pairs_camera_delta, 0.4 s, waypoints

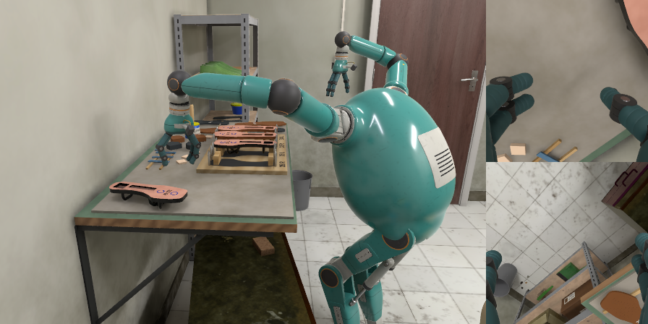R 453 -332 1792, 1 95 33, -72 23 -65, 126, tips 0 -75 146, 12 74 147, -12 74 147. L -198 -7 1160, -8 93 37, -85 13 -52, 66, tips 0 42 145, 12 -41 146, -12 -41 146. Base. Camera 466, -1 -95 -33

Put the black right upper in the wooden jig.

R: position x=+0 y=+0 z=+0 | L: position x=-45 y=+25 z=-50 rotation rx=+1.8 ry=-22.3 rz=-7.3 grip=+1 thumb thumb_x=+0 thumb_y=+0 thumb_z=+0 index index_x=+0 index_y=+0 index_z=+0 middle middle_x=+0 middle_y=+0 middle_z=+0 | base forward=+0 left=+0 turn_left=+0.0
